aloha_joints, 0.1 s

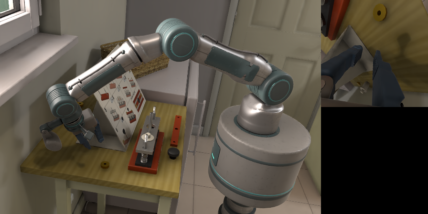R joints -25 62 63 -20 77 88, 629 188 47, -18 -45 -88, 78 47 -41, 32. Torso joints 170. Base. Camera 348 1070 710, 5 -88 -47, -99 -11 11
[-0.434, 1.083, 1.103, -0.343, 1.349, 1.541, 0.36, 0.170, 0.000, 0.000, 0.000]

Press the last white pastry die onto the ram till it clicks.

[-0.408, 1.036, 1.179, -0.389, 1.171, 1.348, 0.36, 0.170, 0.000, 0.000, 0.000]
